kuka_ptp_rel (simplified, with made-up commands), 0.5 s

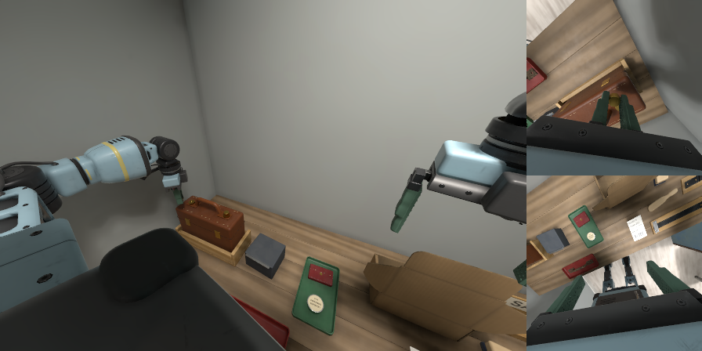R joints 125 20 -81 98 -63 102 -96, 361 -44 469, 0 0 -100, 0 -100 0, 110. L joints 92 95 -85 91 91 -88 142, 314 640 234, 0 0 -100, 54 84 0, 19. Torso joints 510. Base. Camera 94 56 659, 67 53 -51, 62 -78 0

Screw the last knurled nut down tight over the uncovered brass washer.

R: PTP_REL {A1 -0.04, A2 0.00, A3 -0.03, A4 -0.08, A5 -0.03, A6 0.00, A7 -0.08}
L: PTP_REL {A1 -0.61, A2 -4.46, A3 0.69, A4 -5.44, A5 -0.28, A6 -0.17, A7 9.88}
L: GRIP(0.1)
